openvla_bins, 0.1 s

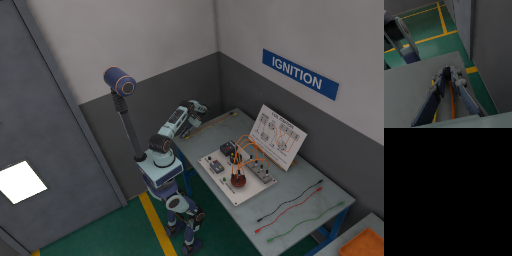R -74 57 2268, -64 76 13, -48 -53 70, 14. Base. Camera 1518, -14 -75 -65

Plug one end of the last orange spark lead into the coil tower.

132 122 120 131 131 124 0 128 128 128
